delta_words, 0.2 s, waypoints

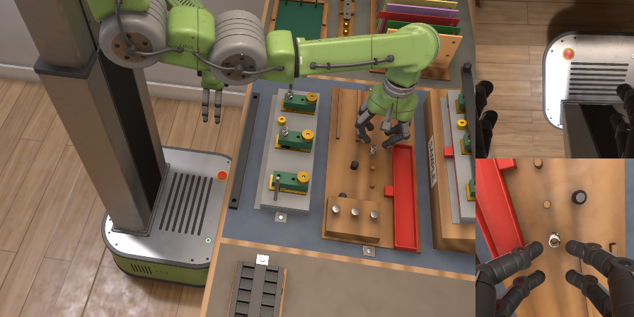R 301 821 618, 0 100 0, -94 0 34, 23, tips 18 -19 146, 18 20 147, -18 20 146, -18 -19 147. L -74 1090 955, 0 100 0, -16 0 -99, 126, tips 18 74 147, 18 -74 147, -18 -74 147, -18 74 147. Base. Camera 1692, -1 83 56, 100 1 0

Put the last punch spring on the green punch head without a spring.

R down 16 away 2 tipaway 0t500500500i500501500m500500500r500500500 L left 1 tipaway 0 B500500500
